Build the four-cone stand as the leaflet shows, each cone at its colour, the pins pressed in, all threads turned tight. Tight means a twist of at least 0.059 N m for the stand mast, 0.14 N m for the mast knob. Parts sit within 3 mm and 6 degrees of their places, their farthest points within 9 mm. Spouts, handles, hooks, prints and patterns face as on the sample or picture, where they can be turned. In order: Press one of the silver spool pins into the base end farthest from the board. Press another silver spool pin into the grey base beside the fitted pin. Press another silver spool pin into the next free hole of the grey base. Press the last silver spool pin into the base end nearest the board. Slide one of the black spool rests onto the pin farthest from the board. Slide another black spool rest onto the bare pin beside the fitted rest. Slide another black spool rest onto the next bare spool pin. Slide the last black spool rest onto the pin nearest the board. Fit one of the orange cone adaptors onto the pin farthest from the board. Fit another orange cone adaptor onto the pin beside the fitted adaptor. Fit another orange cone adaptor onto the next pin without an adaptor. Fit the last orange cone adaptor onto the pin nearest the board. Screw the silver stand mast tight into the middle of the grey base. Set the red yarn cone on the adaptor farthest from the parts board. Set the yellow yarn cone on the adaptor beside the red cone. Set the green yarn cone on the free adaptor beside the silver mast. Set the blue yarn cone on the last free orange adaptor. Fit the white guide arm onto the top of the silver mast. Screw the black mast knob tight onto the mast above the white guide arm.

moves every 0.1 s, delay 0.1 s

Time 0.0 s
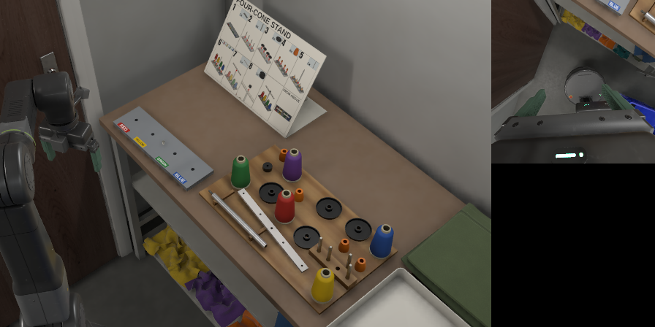C549 R404802510500600500596500471110e404709424

hold
B504498500
B515494500
B529488500
B542484501
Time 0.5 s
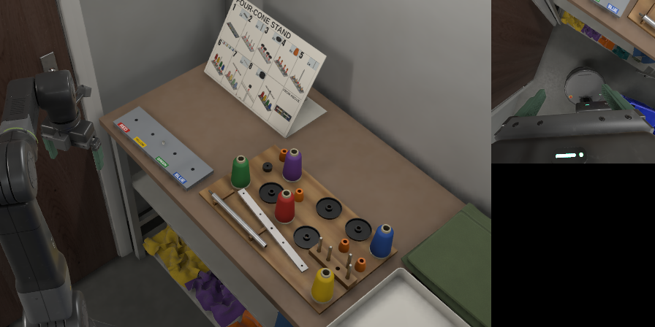C549 R408802515501600500596500471110e408709429

R503501502 B550480501
B553479501
B551480500
B544483500
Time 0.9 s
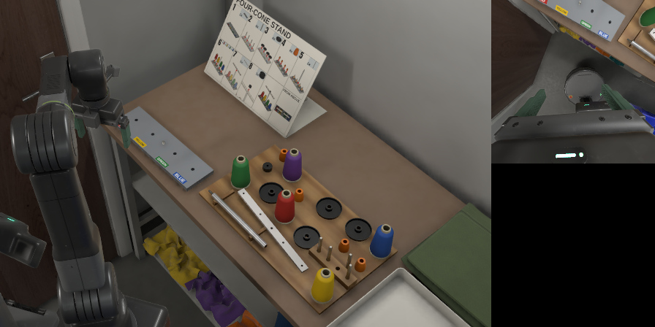C549 R423802534500600500596500471110e423709448

R499499499 B532487500
B518493501
hold
hold
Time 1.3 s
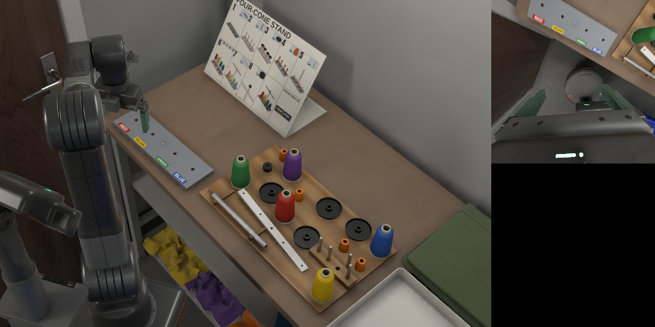C549 R429802542500600499596500472110e429709456

hold
hold
hold
hold
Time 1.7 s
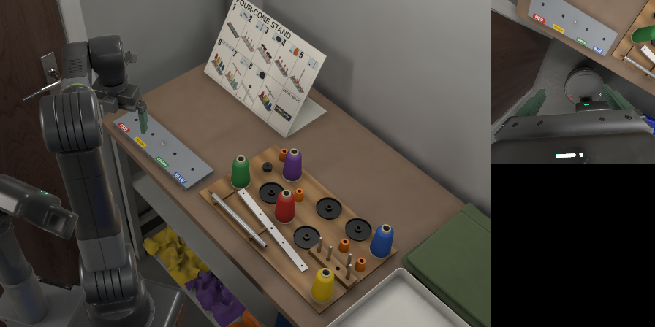C549 R429802542500600500596500472110e429709456

hold
R508501496500503500460
R517504492500506500460
R529506487500510500460
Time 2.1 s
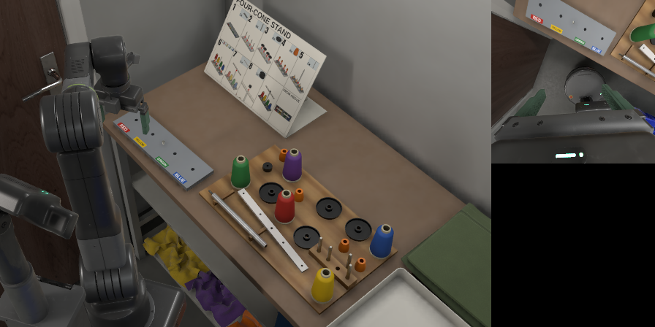C549 R432803540500600500595500467110e429709455

R538508482500513500500
R544509480500515500460
R547511479500516500460
R548511479500517499460
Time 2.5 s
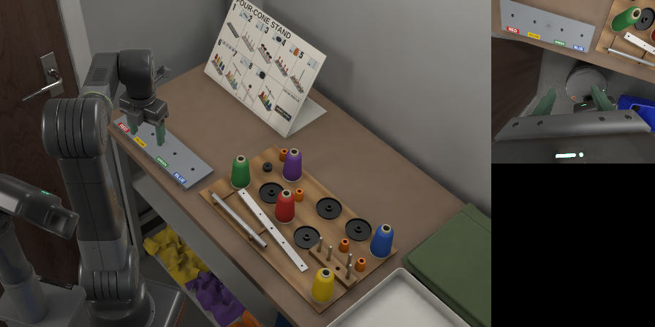C549 R450807532499600500585500448046e431709451

R548510479500517499479
R547510478500517499500
R547511479500517499500
R548511479500517499500
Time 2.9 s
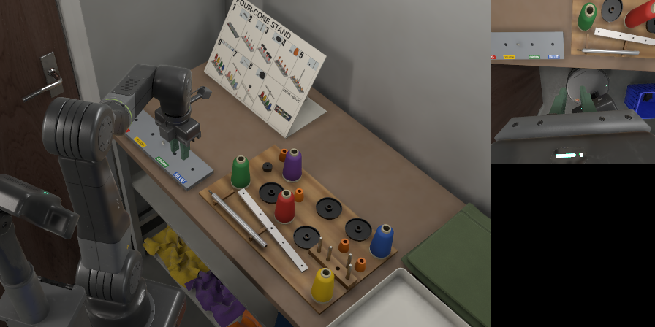C549 R470812523500600500569500428025e433709451

R548511479500516499500
R548510479499516499500
R548511479499517499500
R548511479500517500500
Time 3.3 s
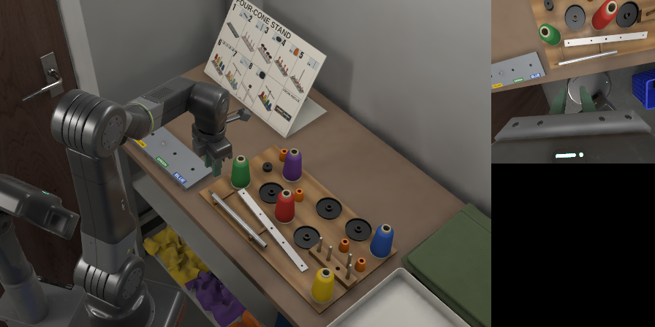C549 R491817514500600500550500413025e438710456

R548511479500517500500
R548510479500517499500
R548510479499517499500
R547510479499516499500
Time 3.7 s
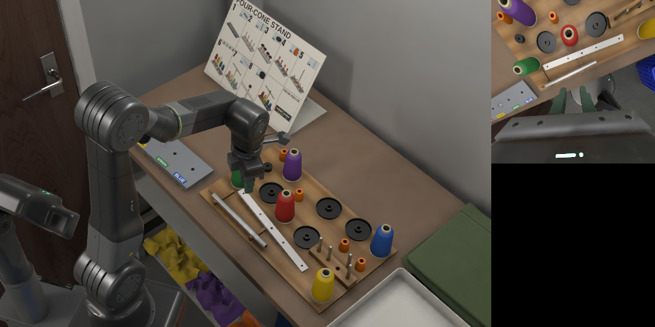C549 R512821505499600500526500403025e448712462

R547511480500516499500
R547511479500517499500
R547512479500517499500
R547513479499517499500
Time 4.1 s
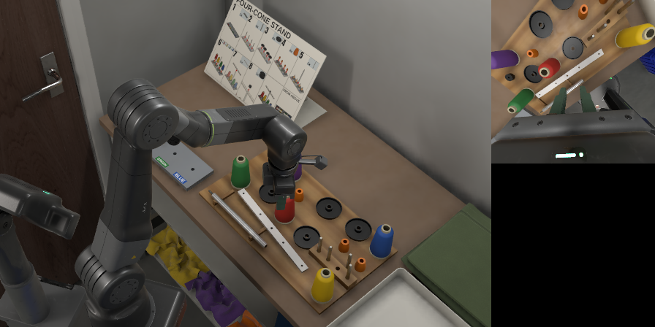C549 R532826496500600500501500400025e462716466

R545515480499516499500
R542517481500515500500
R537519483500513499500
R524519489500508499500
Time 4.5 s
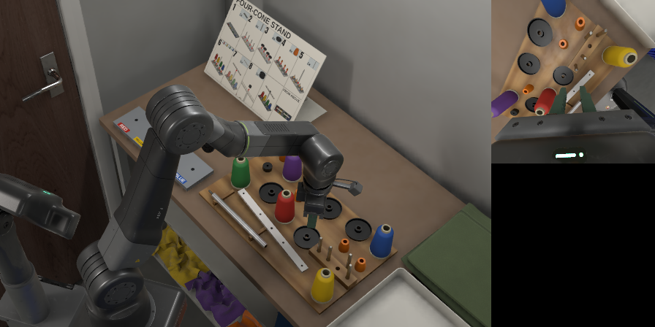C549 R551834488500600500479500402025e477722468

R511516495
R503509498
R500503499
hold
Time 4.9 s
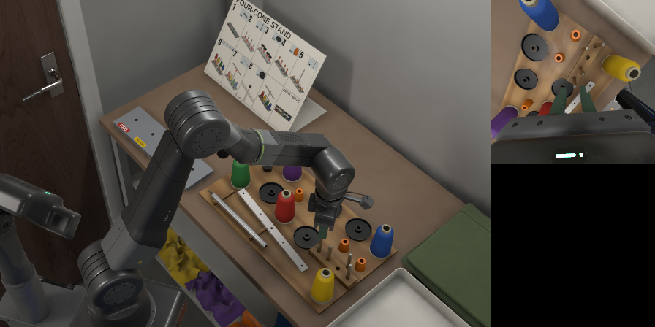C549 R554839487500600500477500403025e482725469

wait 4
R498498500
hold
hold
hold
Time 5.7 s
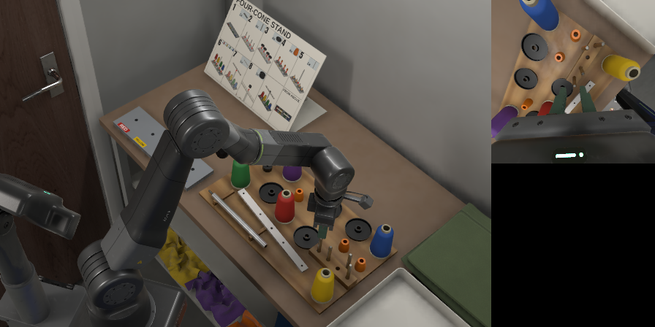C549 R554838487500600500477500403025e481724469

R498508498500501500500
R497518497
R497525498
R498527499
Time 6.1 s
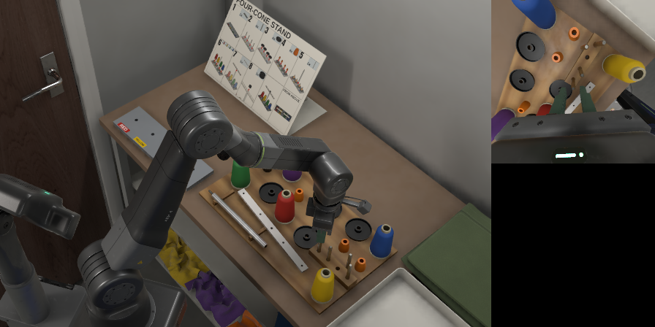C549 R553845486500600500476500403025e484726470

R499522499
R499515499
R499506500
hold
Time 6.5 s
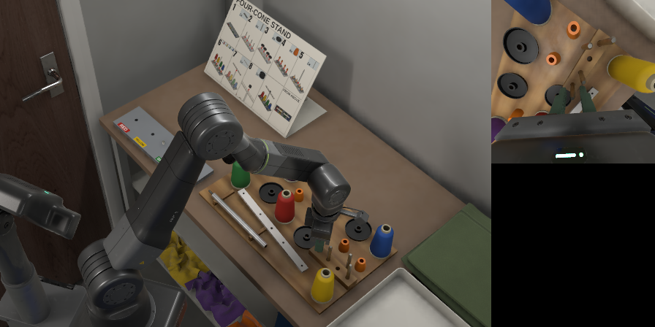C549 R553852486500600500476500403025e488729472

hold
hold
R499500499500500500474
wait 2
R499499500
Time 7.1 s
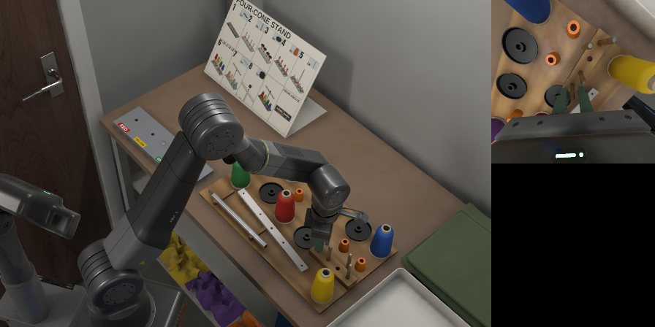C549 R553852486500600500476500403008e488729472

hold
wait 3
R499489500
R499478500500499500500
R497465501500495500500
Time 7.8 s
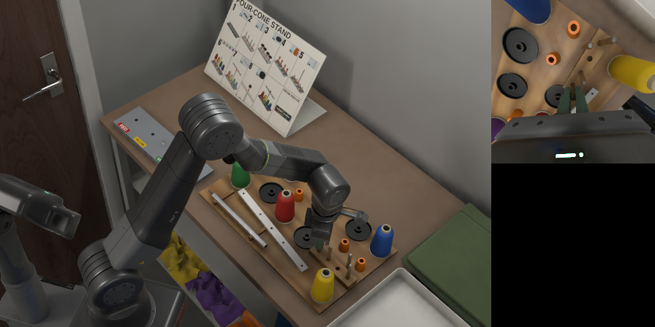C549 R553850486500600500476500403008e486727471

R494456504500490500500
R486454512500486500500
R476458520500484500500
R468469528500483500500
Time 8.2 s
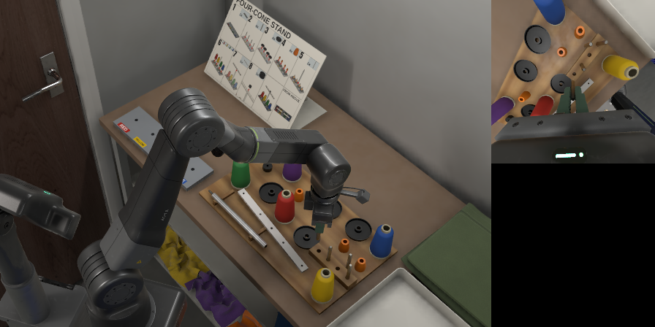C549 R549832490500600500492500400008e473720468

R462481534500483500500
R460492537500484501500
R459497537500484500500
R459501537501483500500
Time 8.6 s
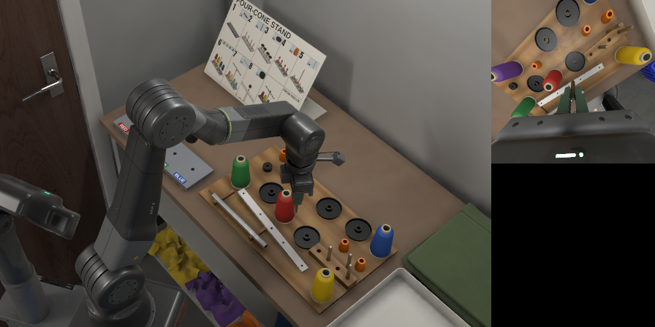C549 R533825504500600499517499401008e462717470

R458502537501483500500
R459504537500484501500
R459505537500484501500
R459505537501484500500
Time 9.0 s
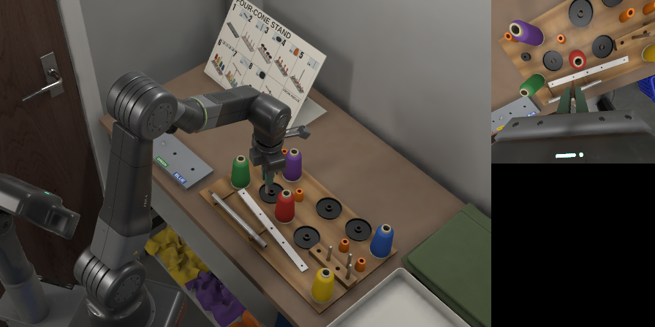C549 R516826520500600499541499409008e455716474

R459504537501483500500
R459503536500483501500
R459504537500484501500
R459505537501484500500
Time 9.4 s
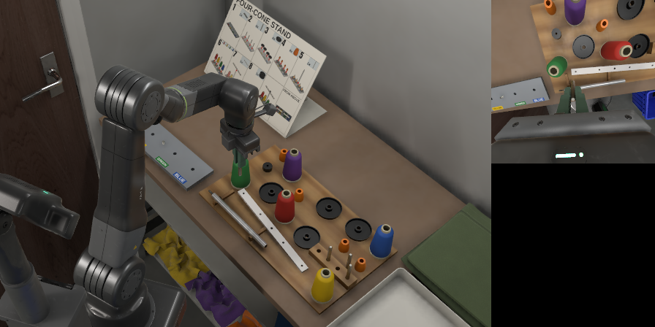C549 R498828537500600499562499422008e449716480

R459504537501483500500
R459503536501483500500
R459504536500484501500
R460504537500484501500
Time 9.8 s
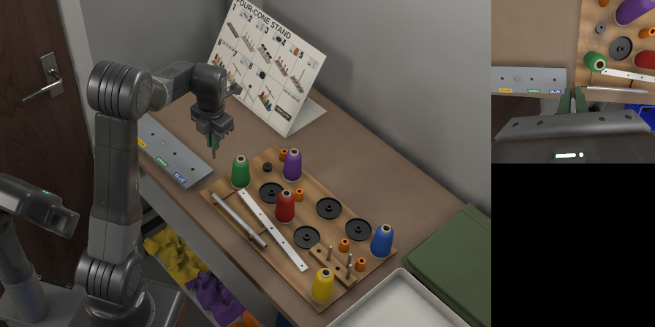C549 R480830553501600500580499440008e443719488

R460504537500484500500
R459504536501483500500
R459504536501483501500
R460504536501484501500
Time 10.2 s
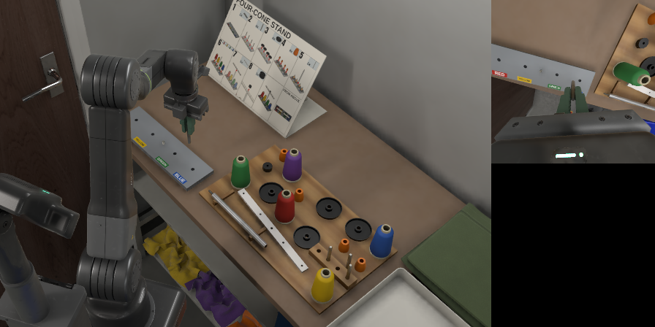C549 R463832569500600500592499461008e437723498

R460504536500484500500
R460504536500483500500
R460505536501483500500
R460506536501484501500
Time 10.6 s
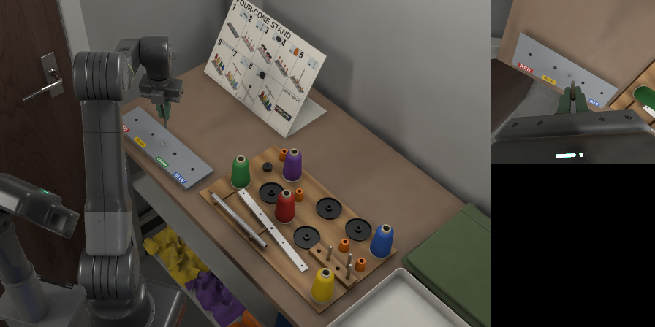C549 R446835585500600499599499486008e429730508

R460508536500484501500
R462512534500484500500
R467515530501486500500
R478515520501492500500
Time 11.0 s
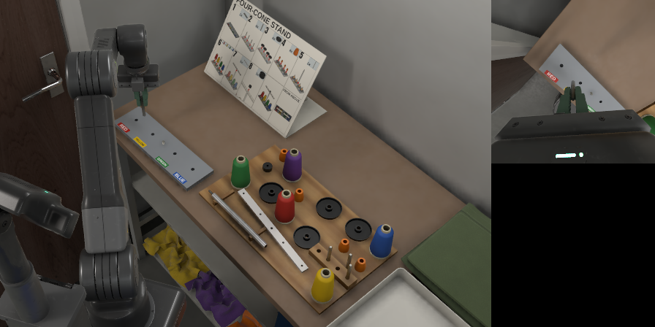C549 R429839601501600499600500509008e421740519

R488515510
R496509503
hold
hold
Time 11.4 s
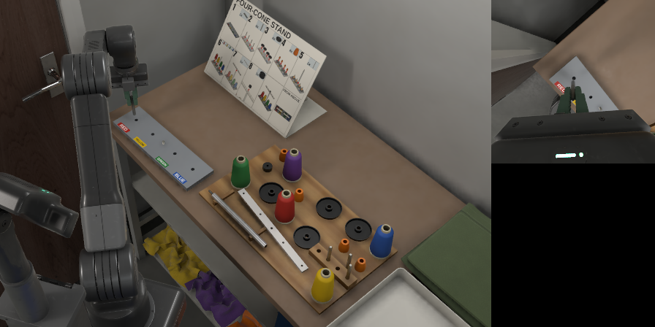C549 R424845605501600500599500514008e419744523

hold
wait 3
R502499498
hold
hold
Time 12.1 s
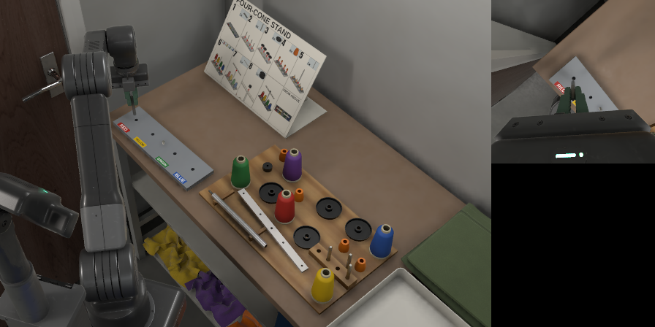C549 R424845605500600500599500514008e420743522

hold
R501506499
R501512500500499501500
R501512500
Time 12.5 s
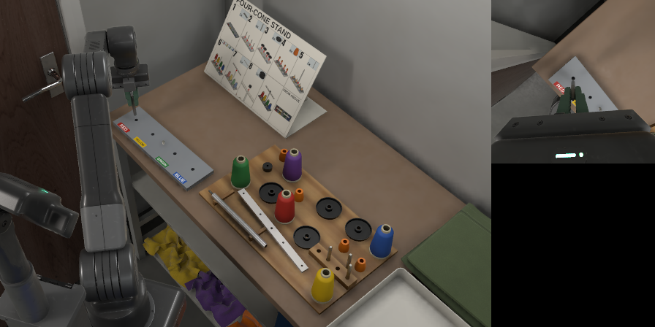C549 R424847605500600500599500514008e420745524

R500508499
R500506499
R500505499
R501505499
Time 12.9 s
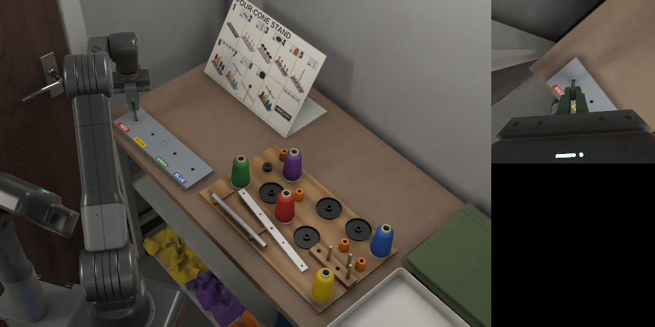C549 R424851605500600500599500515008e420746525

R501505499
R500506499
R500507499
R500508499
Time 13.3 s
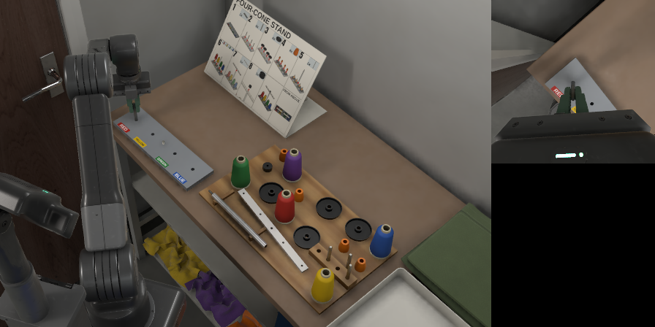C549 R424852605500600500599500515008e419747526

R500509499500500500500
R500507498
hold
hold
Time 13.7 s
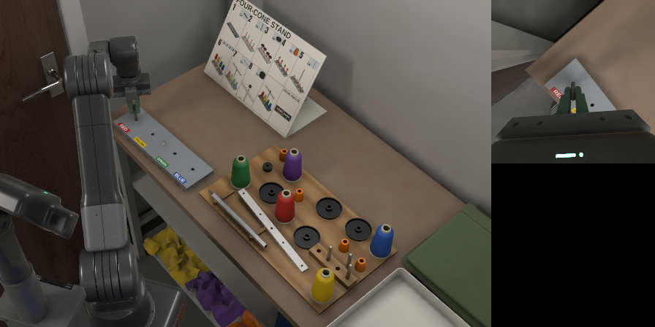C549 R424853605500600500599500515008e419747526

R500504498500500500517
R500501498
hold
hold
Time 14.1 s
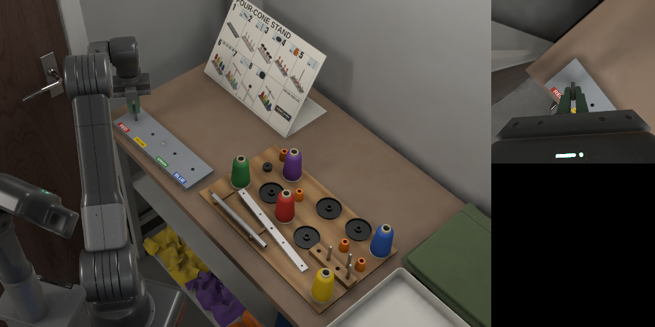C549 R424853605500600500599500514008e419747526

hold
hold
hold
hold
R501489499
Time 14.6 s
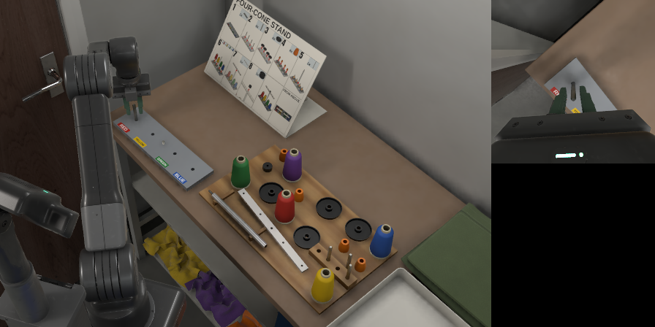C549 R424854605500600500599500515025e419747526

R502479498500501500500
R507469493500503500500
R514465487500506500500
R526471476500509500500
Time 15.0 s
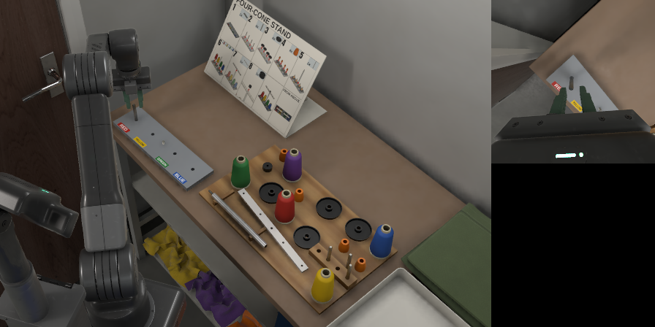C549 R427842603500600500600500510025e421741520

R536482466500510500500
R540490462500511500500
R540493461500511500500
R540496461500511500500
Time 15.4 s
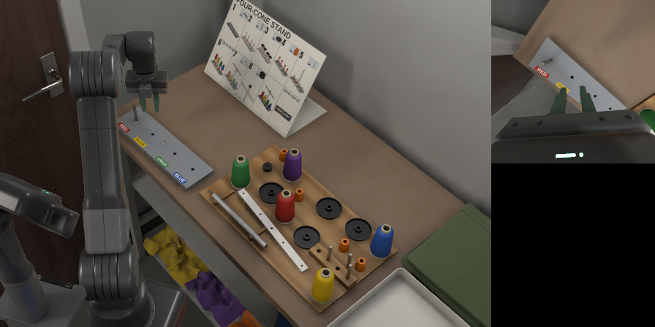C549 R443837587500600501600500494025e429730509

R541497461499512500500
R541497462499512500500
R540497462500511500500
R540497461500511500500
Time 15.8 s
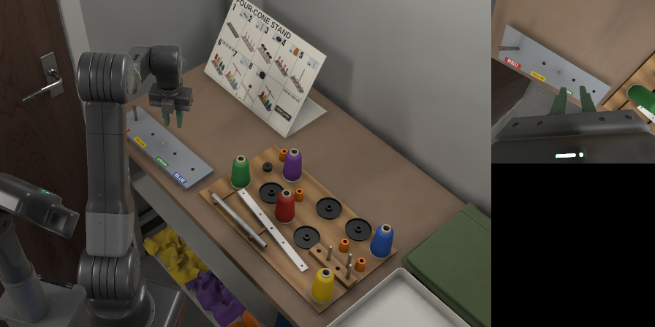C549 R461836571500600500597501477025e437724499

R540497461500511500500
R540498462500511499500
R540498462499511499500
R540497462499511500500
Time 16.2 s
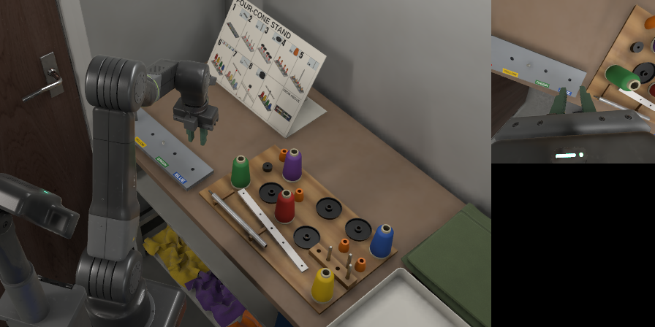C549 R478835555500600500592500461025e444720490

R540497461500512500500
R540497461500512499500
R540498462500511499500
R540498462500511500500
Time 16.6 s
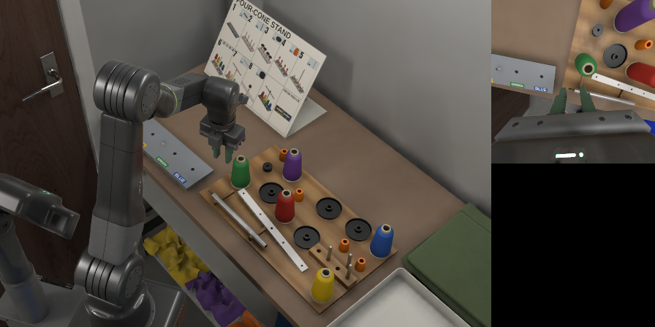C549 R496834538500600501584501446025e450718482

R539497462499511500500
R539497461499511499500
R540498462500511499500
R540498462500511500500
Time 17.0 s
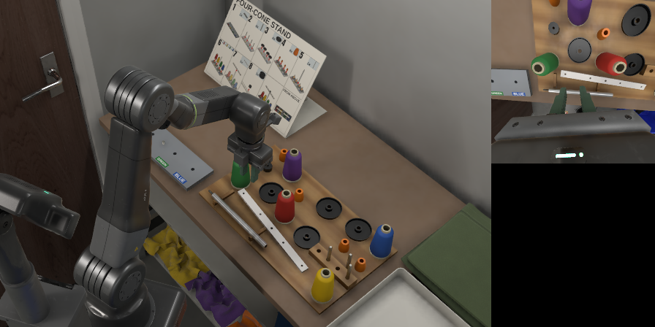C549 R513833522500600501574501432025e457717476

R539497462499512500500
R539497462499512499500
R540498462500511499500
R540498462500511499500
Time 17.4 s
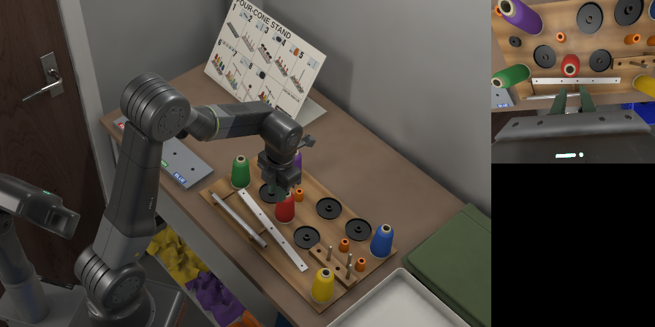C549 R531833506499600501561501421025e465718472

R539498462499511499500
R539499462499511500500
R539502462500511500500
R537505464500511499500
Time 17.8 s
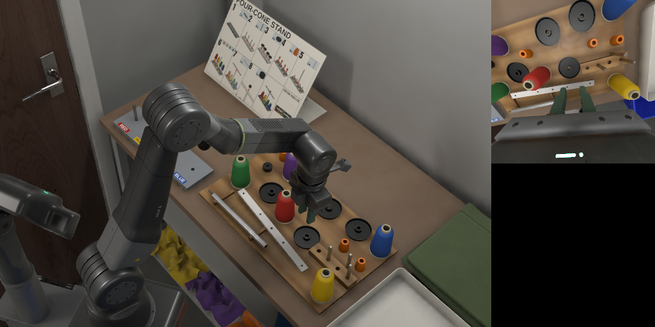C549 R548833489499600501547501412025e475721468

R533508467499510499500
R523512477499506500500
R512514488
R503509496500500499500
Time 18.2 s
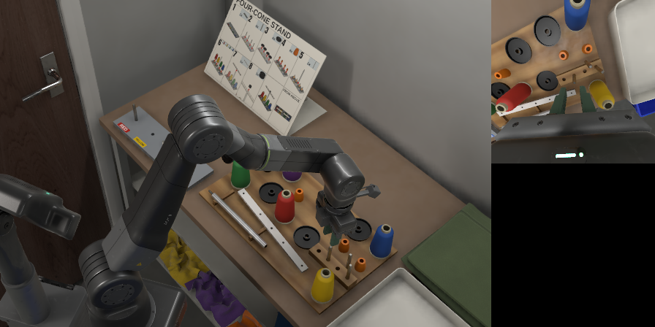C549 R559838479499600500538500408025e485726466

hold
R499499500
hold
hold
hold
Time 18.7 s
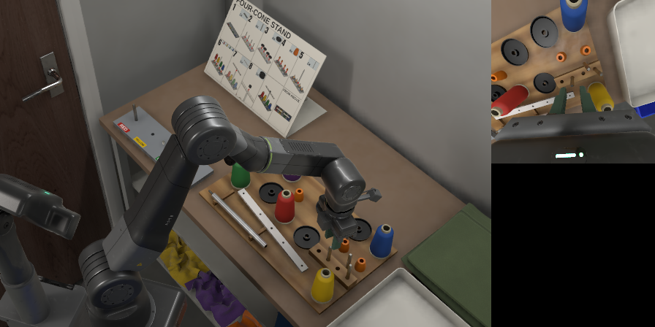C549 R559839479500600500538500408025e485726466

R498500500
R497500501
hold
hold
hold
